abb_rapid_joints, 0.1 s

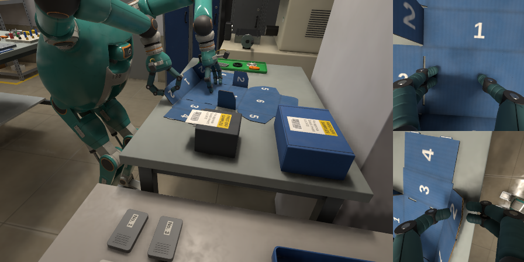R joints 134 71 -102 133 -98 69 75, 445 -147 883, 31 -1 -95, -91 -30 -29, 25, tips 0 -22 130, 12 20 130, -12 21 130. L joints 134 44 -105 93 -84 66 -14, 567 36 870, 25 3 -97, -1 -100 -3, 74, tips 0 45 145, 12 -45 146, -12 -48 145. Torso joints 381. Base. Camera 822 -882 1246, -28 79 -54, 93 35 3
T_ROB_R: MoveAbsJ [133.8,71.1,-102.0,133.4,-98.2,69.4,74.9], vmax, fine, tool0;
T_ROB_R: g_MoveTo 24.9;
T_ROB_R: Set_thumb [0.0,-21.6,129.9];
T_ROB_R: Set_index [11.5,20.0,130.4];
T_ROB_R: Set_middle [-11.5,20.7,130.4];
T_ROB_L: MoveAbsJ [134.1,43.5,-104.7,93.3,-84.2,65.6,-14.3], vmax, fine, tool0;
T_ROB_L: g_MoveTo 74.2;
T_ROB_L: Set_thumb [0.0,44.6,144.9];
T_ROB_L: Set_index [11.5,-45.1,146.5];
T_ROB_L: Set_middle [-11.5,-48.3,145.4];
Set_torso [381.0];
Set_base [0.0,0.0,0.0];

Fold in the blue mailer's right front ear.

T_ROB_R: MoveAbsJ [132.0,69.7,-102.5,130.5,-99.5,68.5,72.5], vmax, fine, tool0;
T_ROB_R: g_MoveTo 25.0;
T_ROB_R: Set_thumb [0.0,-21.5,129.9];
T_ROB_R: Set_index [11.5,20.1,130.7];
T_ROB_R: Set_middle [-11.5,20.6,130.5];
T_ROB_L: MoveAbsJ [133.1,42.6,-105.6,92.7,-84.8,65.4,-14.0], vmax, fine, tool0;
T_ROB_L: g_MoveTo 74.3;
T_ROB_L: Set_thumb [0.0,46.1,145.8];
T_ROB_L: Set_index [11.5,-45.5,146.5];
T_ROB_L: Set_middle [-11.5,-44.7,146.6];
